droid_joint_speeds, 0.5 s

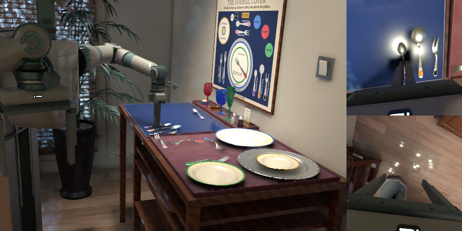R joints 109 105 -79 130 -74 115 -102, 274 -550 222, 0 0 -100, -77 -64 0, 128. L joints 94 91 -107 128 82 -80 62, 378 492 19, 0 0 -100, 40 -92 0, 7. Torso joints 655. Base. Camera 625 -1240 532, -9 96 -26, 99 11 4

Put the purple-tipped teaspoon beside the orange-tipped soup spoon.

[0.00, 0.00, 0.00, 0.00, 0.00, 0.00, 0.00, 0.00, 0.01, 0.00, 0.01, 0.00, 0.02, -0.02, 0.00, 0.78, 0.000, 0.000, 0.000, 0.000]
